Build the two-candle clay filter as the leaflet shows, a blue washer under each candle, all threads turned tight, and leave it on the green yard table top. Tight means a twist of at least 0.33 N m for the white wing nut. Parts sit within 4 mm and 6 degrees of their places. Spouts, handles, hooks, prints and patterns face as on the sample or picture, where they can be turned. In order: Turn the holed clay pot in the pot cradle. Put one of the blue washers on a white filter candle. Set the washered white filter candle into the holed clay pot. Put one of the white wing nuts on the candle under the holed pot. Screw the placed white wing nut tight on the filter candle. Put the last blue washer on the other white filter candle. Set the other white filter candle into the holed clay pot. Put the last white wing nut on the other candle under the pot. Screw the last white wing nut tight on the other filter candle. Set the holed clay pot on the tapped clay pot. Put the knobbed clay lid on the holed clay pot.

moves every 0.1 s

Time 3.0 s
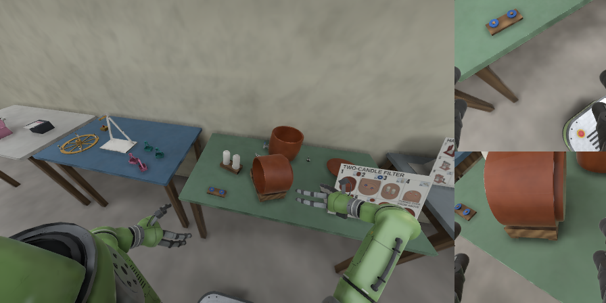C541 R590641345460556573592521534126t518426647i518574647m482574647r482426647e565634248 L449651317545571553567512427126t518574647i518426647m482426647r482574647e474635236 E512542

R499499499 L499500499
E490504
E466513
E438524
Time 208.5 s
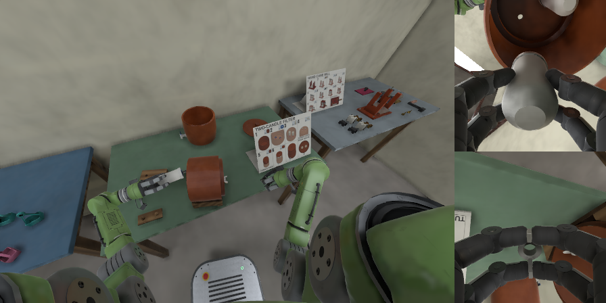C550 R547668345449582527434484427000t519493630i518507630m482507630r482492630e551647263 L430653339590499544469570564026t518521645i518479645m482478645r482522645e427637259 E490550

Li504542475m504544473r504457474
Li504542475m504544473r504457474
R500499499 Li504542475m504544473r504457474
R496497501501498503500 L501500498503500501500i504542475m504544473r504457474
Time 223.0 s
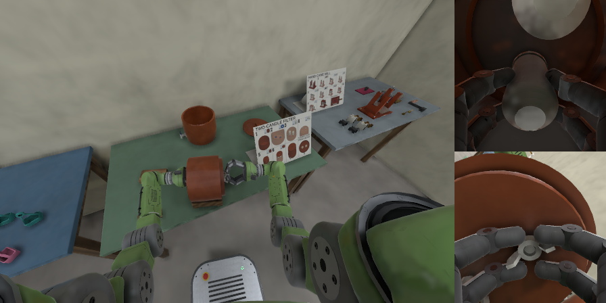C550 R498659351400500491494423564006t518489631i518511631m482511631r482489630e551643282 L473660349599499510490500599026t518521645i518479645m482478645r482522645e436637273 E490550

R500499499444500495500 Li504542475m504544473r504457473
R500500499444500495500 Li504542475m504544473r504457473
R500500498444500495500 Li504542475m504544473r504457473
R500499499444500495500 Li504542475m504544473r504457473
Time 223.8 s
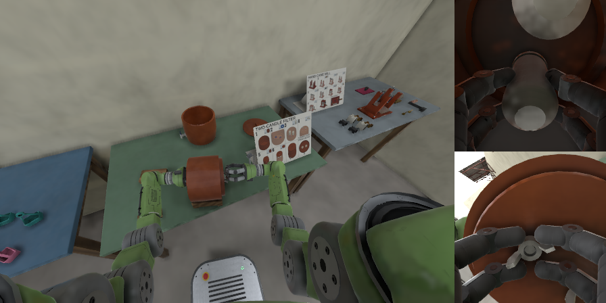C550 R498659351400500491493569572007t518489631i518512631m482511631r482489631e551641282 L473660349599499510490500599026t518521645i518479645m482478645r482522645e436637273 E490550

R500499499444500495500 Li504542475m504544473r504457474
R501499499444500495500 Li504542475m504544473r504457473
R501499499444500494500 Li504542475m504544473r504457473
R502500499443500494500r500499500 Li504542475m504544473r504457473
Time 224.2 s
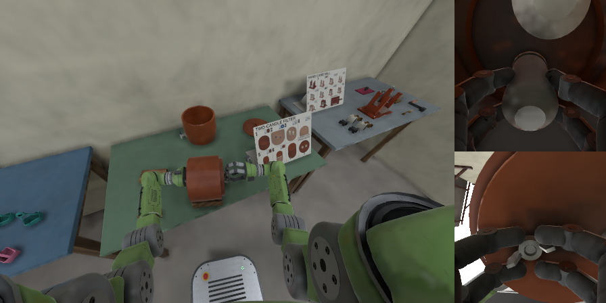C550 R498659351400500491500600500007t518489631i518512631m482511631r482489631e551639283 L473660349599499510490500599026t518521645i518479645m482478645r482522645e436637273 E490550

R502499499444500495500 Li504542475m504544473r504457473
R502499499456500496500 Li504542475m504544473r504457473
R501499499478500498500i500499499 Li504542475m504544473r504457473
Li504542475m504544473r504457473
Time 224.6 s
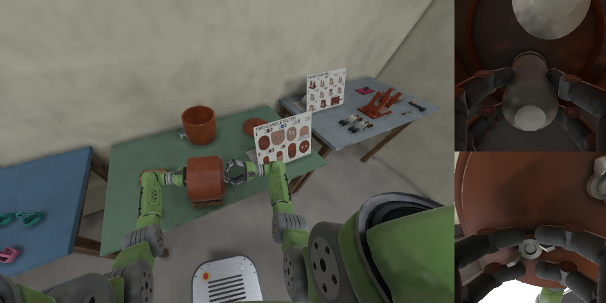C550 R498659351400500491505582443007t518489631i518512631m482511631r482488631e551637283 L473660349599499510490500599026t518521645i518479645m482478645r482522645e436637273 E490550

Li504542475m504544473r504457473
R501499499500500500500 Li504542475m504544473r504457473
Li504542475m504544473r504457473
Ri500499500 Li504542475m504544473r504457473
R505500499505500500500 Li504542475m504544473r504457473
R512500500512500501500 Li504542475m504544473r504457473
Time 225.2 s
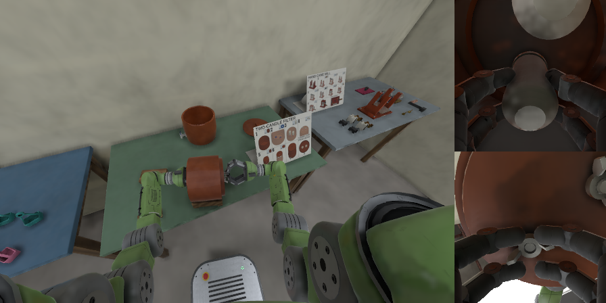C550 R499659351400500491505583445006t518489631i518511631m482511631r482488631e551637283 L473660349599499510490500599026t518521645i518479645m482478645r482522645e436637273 E490550

R513499500526500503500r500501500 Li504542475m504544473r504457473
R508499500543500504500 Li504542475m504544473r504457473
R502499499553500505500i500501500 Li504542475m504544473r504457473
R500499499557500505500 Li504542475m504544473r504457473
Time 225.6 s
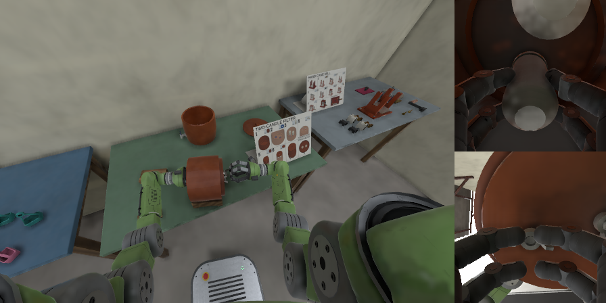C550 R502659352400500491500600496006t518489631i518511630m482511631r482489631e552638284 L473660349599499510490500599026t518521645i518479645m482478645r482522645e436637273 E490550

R500500499557500505500 Li504542475m504544473r504457473
R501499499558500505500 Li504542475m504544473r504457473
R501499499558500505500 Li504542475m504544473r504457473
R500499499557500506500 Li504542475m504544473r504457473
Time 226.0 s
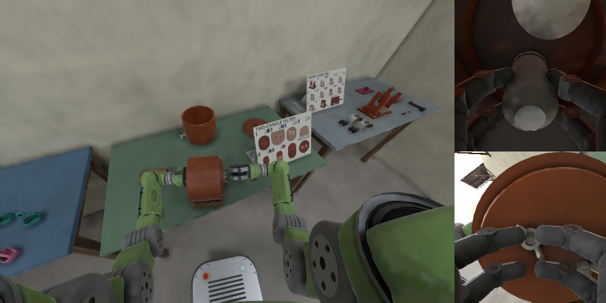C550 R502659352400500491493563578007t518489631i518512630m482511631r482489631e552640283 L473660349599499510490500599026t518521645i518479645m482478645r482522645e436637273 E490550

R500500499557499506500 Li504542475m504544473r504457473
R500499499557500505500 Li504542475m504544473r504457473
R500499499557500505500 Li504542475m504544473r504457473
R500500498558500505500 Li504542475m504544473r504457473
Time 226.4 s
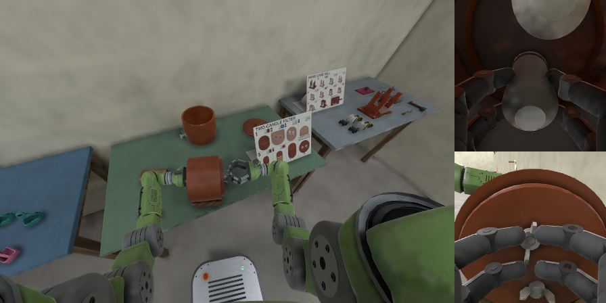C550 R502659351400500491491485598007t518489631i518512630m482511631r482489631e552641283 L473660349599499510490500599026t518521645i518479645m482478645r482522645e436637273 E490550

R500499499558500505500 Li504542475m504544473r504457473
R501499499557500506500 Li504542475m504544473r504457473
R496499499549500505500 Li504542475m504544473r504457473
R488500498535500503500 Li504542475m504544472r504457473
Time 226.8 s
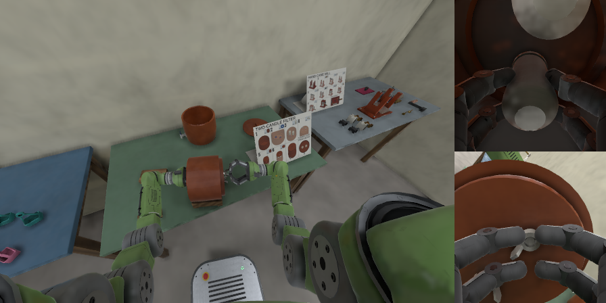C550 R501659351400500491495421562007t518489631i518512630m482511631r482489631e552642283 L473660349599499510490500599026t518521645i518479645m482478645r482522645e436637273 E490550

R485499498509500500500 Li504542475m504544472r504457473
R491499498476500498500 Li504542475m504544473r504457473
R497499498453500496500 Li504542475m504544473r504457473
R500500498445500495500i500500501 Li504542475m504544473r504457473
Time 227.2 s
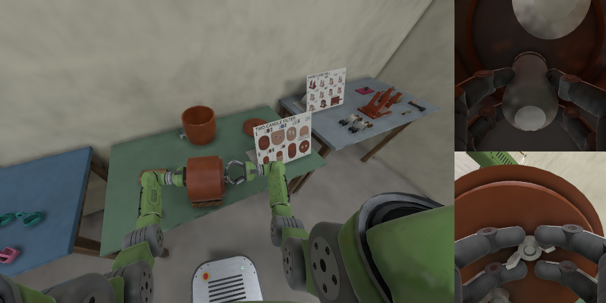C550 R498659351400500491492450586007t518489631i518512630m482511631r482489631e550642282 L473660349599499510490500599026t518521645i518479645m482478645r482522645e436637273 E490550

R500500499445500495500 Li504542475m504544473r504457473
R500499499445500495500 Li504542475m504544473r504457473
R499499499444500495500r500499500 Li504542475m504544473r504457473
R499499499444500495500 Li504542475m504544473r504457473
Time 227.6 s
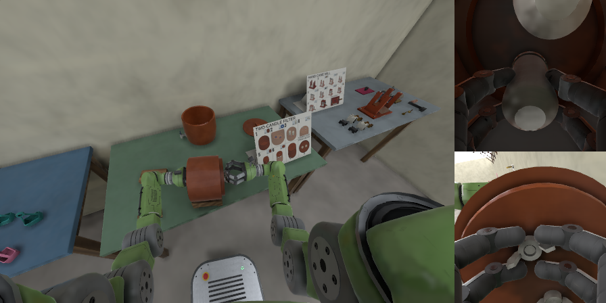C550 R497659351400500491491528596006t518489631i518511631m482511631r482489631e550641282 L473660349599499510490500599026t518521645i518479645m482478645r482522645e436637273 E490550

R500499499445500495500 Li504542475m504544473r504457473
R500499499445500495500 Li504542475m504544473r504457473
R500499499445500495500 Li504542475m504544473r504457473
R500500499445500495500e500498502 Li504542475m504544473r504457473
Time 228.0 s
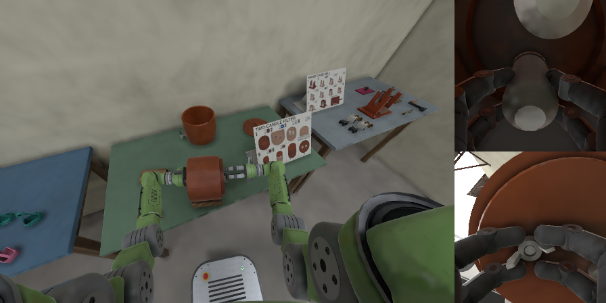C550 R497659351400500491495588547007t518489631i518511631m482511631r482488630e550640283 L473660349599499510490500599026t518521645i518479645m482478645r482522645e436637273 E490550

R501500499445500495500 Li504542475m504544473r504457473
R502499499444500495500 Li504542475m504544473r504457473
R502499499444500495500 Li504542475m504544473r504457473
R501499499445500495500 Li504542475m504544473r504457473
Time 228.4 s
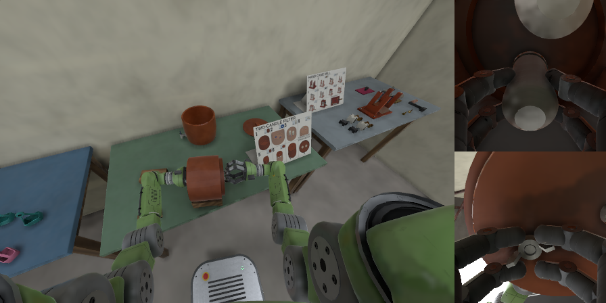C550 R498659351400500491502595469007t518489631i518512631m482511631r482488631e551638283 L473659349599499510490500599026t518521645i518479645m482478645r482522645e436637273 E490550

R505499499462500496500 Li504542475m504544473r504457473
R512499500490500499500 Li504542475m504544473r504457473
R513499500520500502500 Li504542475m504544473r504457473
R508499500542500504500i500500499 Li504542475m504544472r504457473
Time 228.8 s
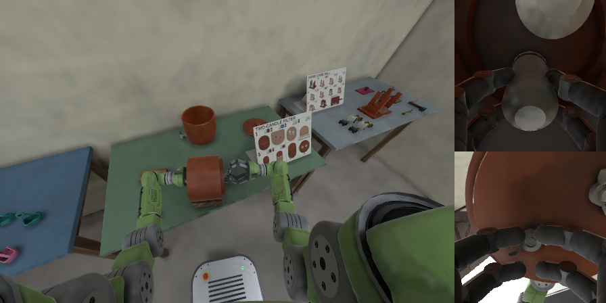C550 R501659351400500491503591459007t518489631i518512631m482511631r482488631e552637284 L473660349599499510490500599026t518521645i518479645m482478645r482522645e436637273 E490550

R503500499554500505500 Li504542475m504544472r504457473
R500499499557500505500 Li504542475m504544473r504457473
R500499499557500505500 Li504542475m504544473r504457473
R500499499557500505500 Li504542475m504544473r504457473
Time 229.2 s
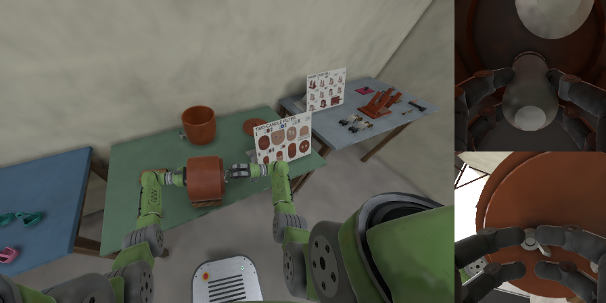C550 R502659351400500491496589546007t518489631i518512630m482511631r482488631e552639283 L473660349599499510490500599026t518521645i518479645m482478645r482522645e436637273 E490550

R500499499557500505500 Li504542475m504544472r504457473
R500499499558500505500 Li504542475m504544472r504457473
R500500499558500505500 Li504542475m504544473r504457473
R500500499557500505500 Li504542475m504544473r504457473
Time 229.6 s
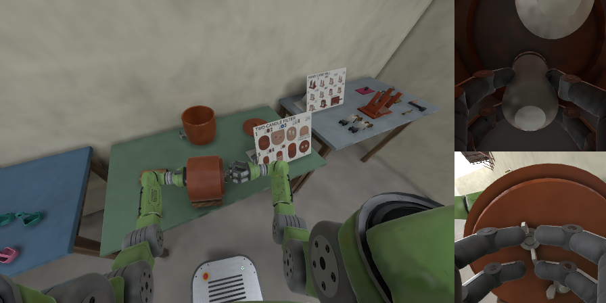C550 R502659351400500491491526596007t518489631i518512630m482511631r482488631e552640283 L473660349599499510490500599026t518521645i518479645m482478645r482522645e436637273 E490550

R500499499557500505500 Li504542475m504544473r504457473
R500499499557499506500 Li504542475m504544472r504457473
R500499499558499506500 Li504542475m504544472r504457473
R500499499558500505500 Li504542475m504544473r504457473
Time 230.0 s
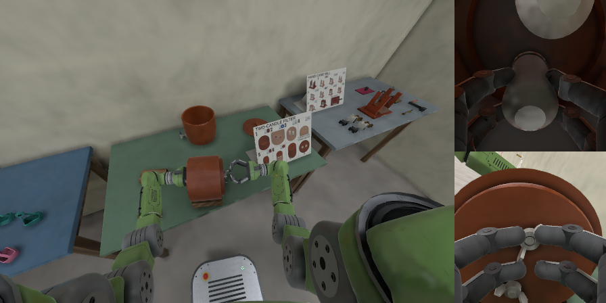C550 R502659352400500490492446584007t518489631i518512630m482511631r482488631e552641283 L473660349599499510490500599026t518521645i518479645m482478645r482522645e436637273 E490550

R496499498550501504500 Li504542475m504544473r504457473
R488499497535500503500 Li504542475m504544473r504457473
R486500497520500502500 Li504542475m504544472r504457473
R492500498 Li504542475m504544472r504457473
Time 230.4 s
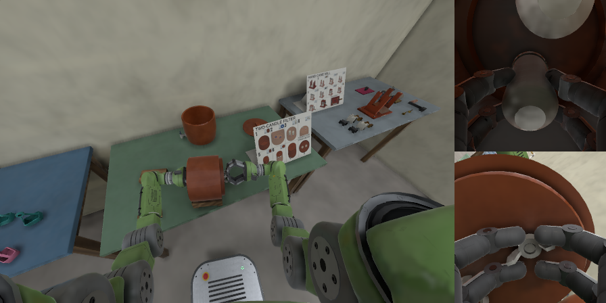C550 R498659351400500491495415552007t518489631i518511630m482511631r482488630e551642282 L473659349599499510490500599026t518521645i518479645m482478645r482522645e436637273 E490550

R497500499502500500500 Li504542475m504544473r504457473
R500499499 Li504542475m504544473r504457473
Li504542475m504544473r504457473
R501499499488500499500 Li504542475m504544472r504457473
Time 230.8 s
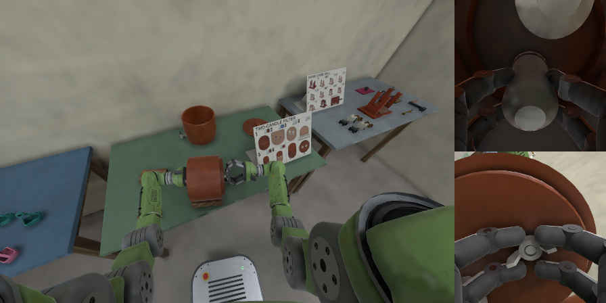C550 R498659351400500491495415553007t518489631i518511630m482511631r482488631e550643282 L473660349599499510490500599026t518521645i518479645m482478645r482522645e436637273 E490550

R500499499467500497500 Li504542475m504544472r504457473
R499499499451500496500 Li504542475m504544473r504457473
R499499499445500495500 Li504542475m504544473r504457473
R500499499445500495500i500500501 Li504542475m504544473r504457473
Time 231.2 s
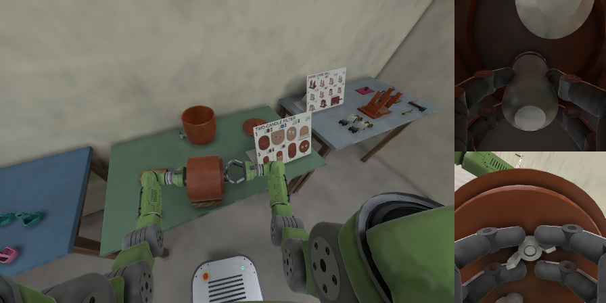C550 R497659351400500491491468594006t518489631i518511630m482511631r482488631e550642282 L473659349599499510490500599026t518521645i518479645m482478645r482522645e436637273 E490550

R500500499445500495500r500501500 Li504542475m504544472r504457473
R500499499445500495500 Li504542475m504544472r504457473
R500499499445500495500 Li504542475m504544472r504457473
R500499499444500495500e500499501 Li504542475m504544473r504457473
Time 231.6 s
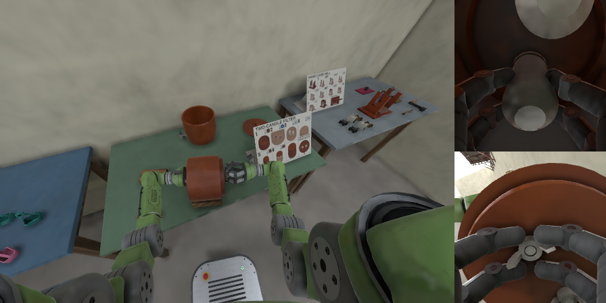C550 R497659351400500491492546588006t518489631i518511631m482511631r482489631e550640282 L473659349599499511489500599026t518521645i518479645m482478645r482522645e436637273 E490550

R500500499444500495500 Li504542475m504544473r504457473
R500499499445500495500 Li504542475m504544472r504457473
R500499499445500495500 Li504542475m504544472r504457473
R501499499445500495500 Li504542475m504544472r504457473
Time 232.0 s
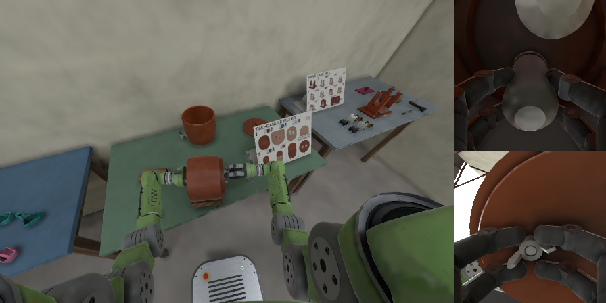C550 R497659351400500491496593538006t518489631i518511631m482511631r482489631e550639283 L473659349599499511489500599026t518521645i518479645m482478645r482522645e436637272 E490550

R501500499445500495500i500501500 Li504542475m504544473r504457473
R501499499445500494500 Li504542475m504544473r504457473
R502499499445500495500e500497502 Li504542475m504544472r504457473
R505500499461500497500 Li504542475m504544472r504457473
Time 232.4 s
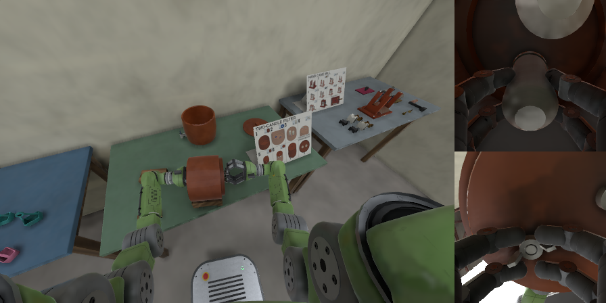C550 R498659351400500491504588453007t518489631i518512631m482511631r482489631e551637283 L473659349599499510490500599026t518521645i518479645m482478645r482522645e436637272 E490550

R512500500490500499500 Li504542475m504544472r504457473
R513499500520500501500r500499500 Li504542475m504544473r504457473
R508499500542500504500 Li504542475m504544473r504457473
R503499499553499505500i500499500 Li504542475m504544472r504457473
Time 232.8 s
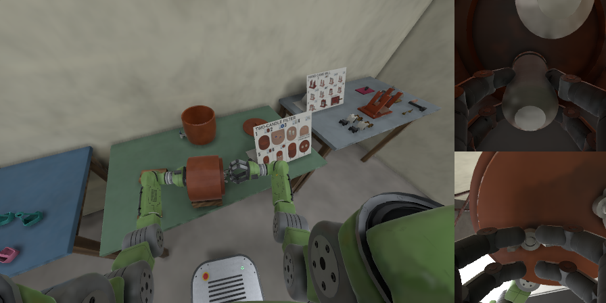C550 R502659351400500491501599485007t518489631i518512631m482511631r482488631e552638284 L473659349599499510490500599026t518521645i518479645m482478645r482522645e436637272 E490550

R500499499557499505500 Li504542475m504544472r504457473
R500499499558500505500 Li504542475m504544472r504457473
R500499499558500506500r500501500 Li504542475m504544473r504457473
R500499499558500506500 Li504542475m504544473r504457473
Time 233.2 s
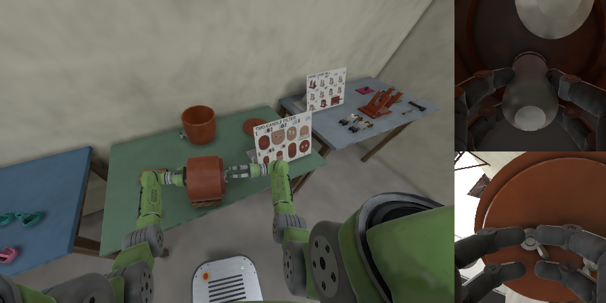C550 R502659352400500491494577563006t518489631i518511631m482511631r482488631e552639283 L473659349599499510490500599026t518521645i518479645m482478645r482522645e436637272 E490550

R500499499557500506500 Li504542475m504544472r504457473
R500500498557500505500 Li504542475m504544472r504457473
R500500499557500505500 Li504542475m504544472r504457473
R500499499557500505500 Li504542475m504544473r504457473
